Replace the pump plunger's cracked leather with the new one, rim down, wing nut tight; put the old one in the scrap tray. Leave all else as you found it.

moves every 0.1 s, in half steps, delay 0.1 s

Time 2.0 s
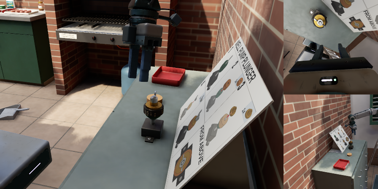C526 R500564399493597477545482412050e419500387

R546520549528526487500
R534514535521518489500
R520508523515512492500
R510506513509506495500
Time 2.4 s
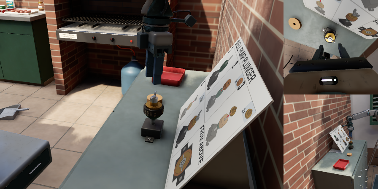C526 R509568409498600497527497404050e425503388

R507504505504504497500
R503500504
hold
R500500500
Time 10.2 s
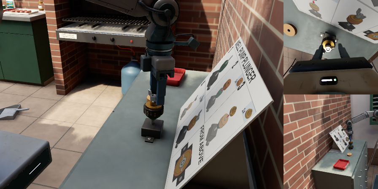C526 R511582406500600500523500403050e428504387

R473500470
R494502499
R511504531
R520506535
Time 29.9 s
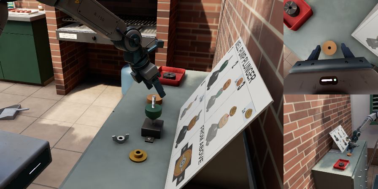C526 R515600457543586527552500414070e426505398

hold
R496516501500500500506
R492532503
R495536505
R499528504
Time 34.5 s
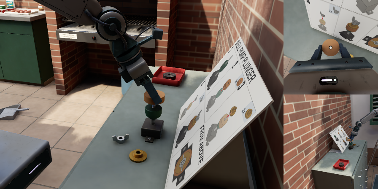C526 R511581409549586512524500403056e403495382

R500510500
R500510500
R498510500
R498510500
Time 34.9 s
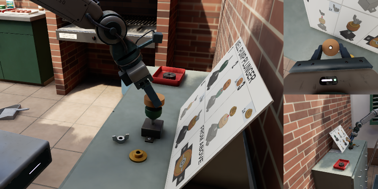C526 R511583409549586512524500403056e404495382

R500508500
R502510500
R500510498
R500510498
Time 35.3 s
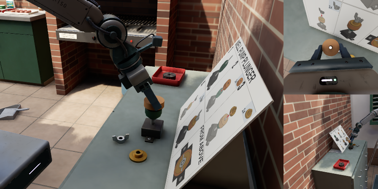C526 R511586409550586512524500403056e405495382

R500510500
R500510500
R500510500
R500510500
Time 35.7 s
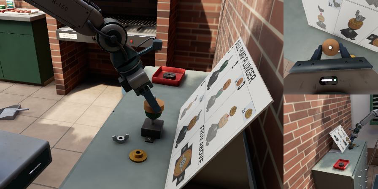C526 R511588409549586512524500403056e406495382

R500510500
R500510500
R500510500
R500506500
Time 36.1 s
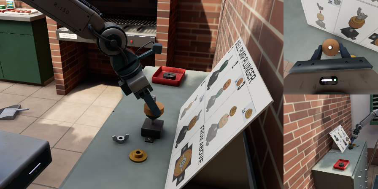C526 R511590409549586512524500403056e407496383

hold
hold
R500500500
hold
hold
hold
R500500500500500500514
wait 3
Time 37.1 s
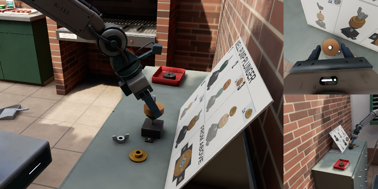C526 R511590409549586512524500403070e407496383

R496494499
R487476496
R483456495
R485436496
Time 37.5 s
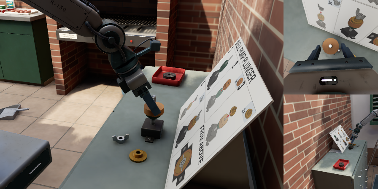C526 R510587409550586512524500403070e405495382

R489432494500502502500
R492448485500504502500
R492476473500506502500
R489508457500510502500
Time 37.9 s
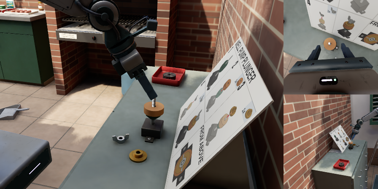C526 R507574406549586511522500402070e397494381

R483534442498512502500
R478554426498516502500
R478564421501518504500
R478566424501518504500
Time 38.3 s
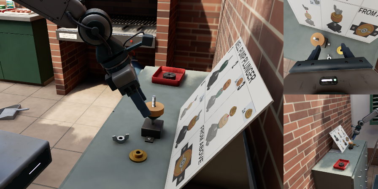C526 R503583392548587506511500401070e395493380

R483560440498514502500
R488550463498508502500
R495538483500504502500
R499524494
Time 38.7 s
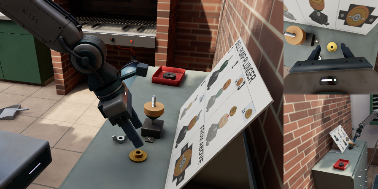C526 R501595381547588501503500400070e399494379

R498514498
R498508500
hold
hold
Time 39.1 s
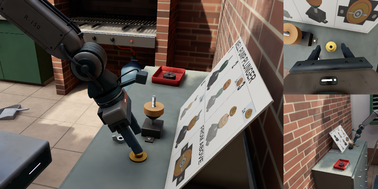C526 R500598381547588501502500400070e401494379

hold
R504516499500500500478
R506532499
R506536501
R504530501
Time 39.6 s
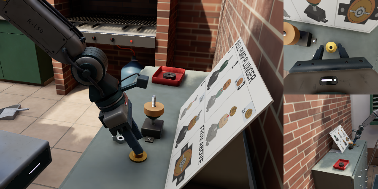C526 R501602381547588501502500400048e404495379

R502520500
R502512500
R502506500
hold
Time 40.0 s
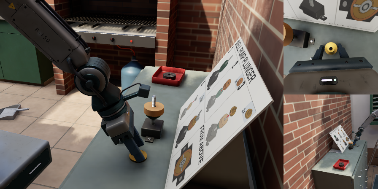C526 R502607381547588501502500400048e408496379

hold
hold
R500500500500500500460
R500500500500500500460
R500500500500500500460
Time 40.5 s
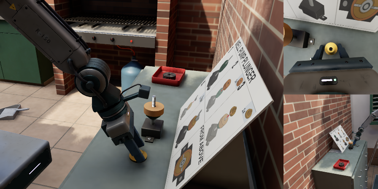C526 R502607381547588501502500400043e408496379

R500500500500500500490
R500488500500500500490
R498464500500500500490
R500442500
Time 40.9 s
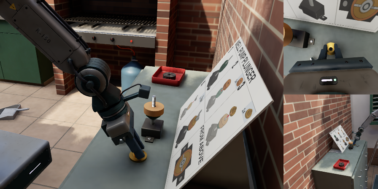C526 R502606381547588501502500400023e408496379

R500432502
R512432512500498500500
R527440530500494500500
R544442548500490500500
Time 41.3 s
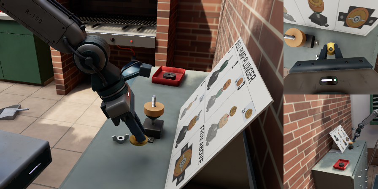C526 R503592382547588502503500400023e400494379

R557434564500486500500
R546426576500484500500
R524420577500482498500
R503424570500484498500
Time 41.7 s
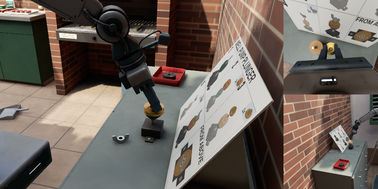C526 R513578396546589506513500401023e403495380

R492440556500488500500
R492470538500492500500
R495504521500494500500
R497528509
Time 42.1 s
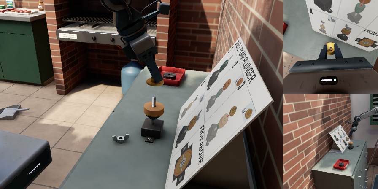C526 R512566408546588510522499402023e401494382

R498540502
R500536500
R500524500
R500514500
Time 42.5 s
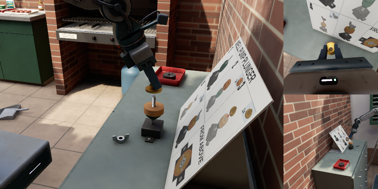C526 R512572409546588511523500403023e403495382

R500506500
hold
R500502498
hold
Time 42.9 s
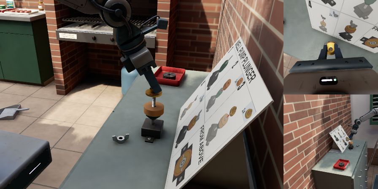C526 R512575409546588511523500403023e404495382

hold
R498498500
hold
hold
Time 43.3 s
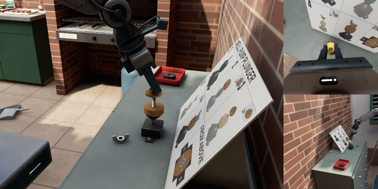C526 R512575409546588511523500403023e404495382

hold
R498498500
hold
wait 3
R502502500
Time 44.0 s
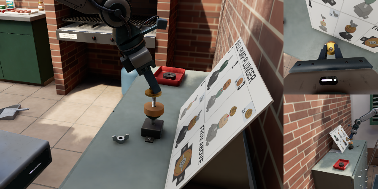C526 R512575409546588511523500403023e403495382

R504504499
R504508499
R500510500
R500510500
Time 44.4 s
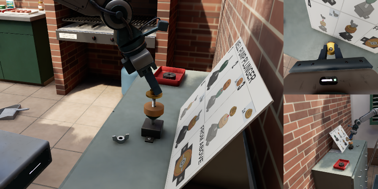C526 R512576409545588511523500403023e404495382

R500508500
R500508500
R500510500
R500510500
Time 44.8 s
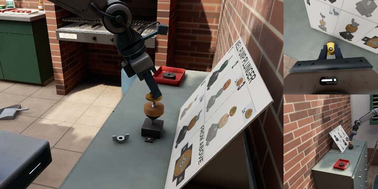C526 R512578409546588511523500403023e405495382

R500510498
R498510498
R500510500
R500510500
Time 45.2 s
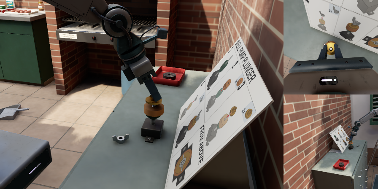C526 R512581409546588511523500403023e406495382

R500510500
R500510500
R500510500
R500510500
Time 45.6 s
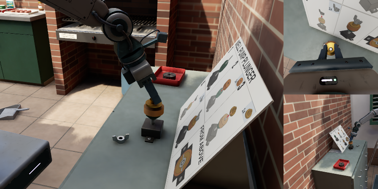C526 R512583409546588511523500403023e407496382

R498510498
hold
hold
R500502500
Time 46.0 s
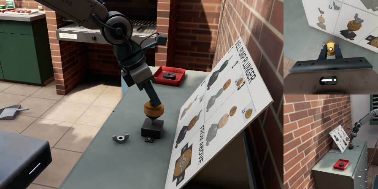C526 R512585409546588511523500403023e407496382

hold
R500502500500500500523
hold
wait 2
R498498498
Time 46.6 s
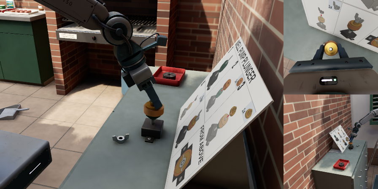C526 R512585409546588511523500403046e407496382

R491482497
R481468495501500504500
R470474488498500510500
R463492483497502519500
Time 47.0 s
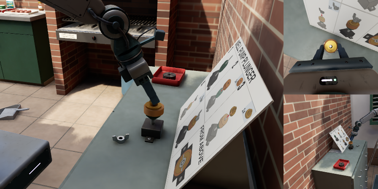C526 R509581408544589511523500403046e404495382

R452510475494504529500
R440522469494504537500
R436532467492506540500
R438542467492506540500
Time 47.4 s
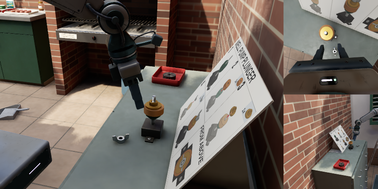C526 R500583404526596506521501402046e403495381

R449556473493504533500
R465564481496502525500
R480558489496502515500
R491542495
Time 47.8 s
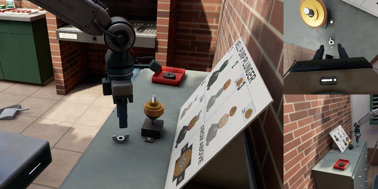C526 R488596397501600501518500402046e409496381

R496526499
R498514500
R500508500
hold
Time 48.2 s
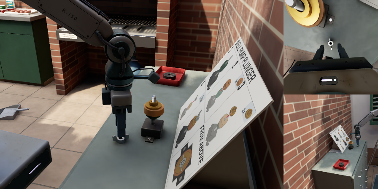C526 R488601397500600500517500401046e412497382

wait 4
R502500500
hold
hold
R500500500
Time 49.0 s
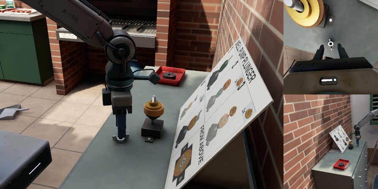C526 R488601397500600500517500402046e413497382

hold
R500504500
R500518500
R500530500
R500532500
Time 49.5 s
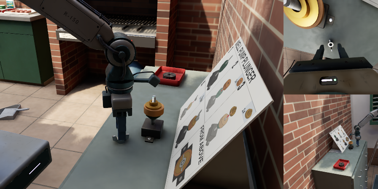C526 R488603397500600500517500402046e414498382

R500528500
R500520500
R502512500
R500506500
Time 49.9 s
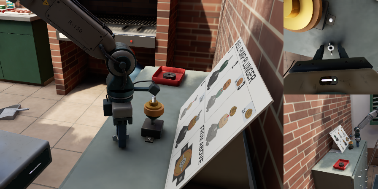C526 R488609397500600500517500402046e417499382

hold
hold
hold
R500500498500500500460
R500500498500500500460
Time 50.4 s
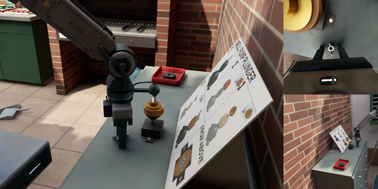C526 R488610397500600500517500402046e418499382

R500500500500500500469
hold
R500488500
R500466500
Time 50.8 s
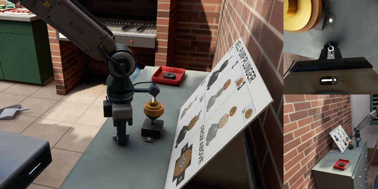C526 R488610397500600500517500402020e418499382

R500444500
R500424500
R499414504500498502500
R502408510
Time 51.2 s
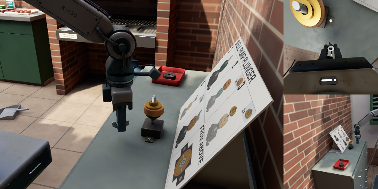C526 R488596397500600500518500402020e412497382

R511418519500496500500
R524438525500494500500
R547456527
R571468529500496500500
